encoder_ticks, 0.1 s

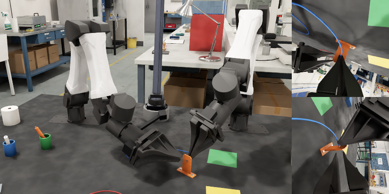R joints 41 23 136 -46 70 86, 348 79 47, 43 82 -38, 24 30 92, 13. L joints 23 -10 142 3 69 -1, 341 118 47, 46 -59 -67, 61 76 -24, 3. Camera 968 61 433, -94 -10 -34, -11 99 0
2513,2314,3600,1523,2850,3026,13,2304,1939,3662,2085,2830,2033,3

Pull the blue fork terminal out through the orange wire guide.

2512,2347,3569,1519,2834,3028,13,2306,1944,3663,2078,2830,2035,0
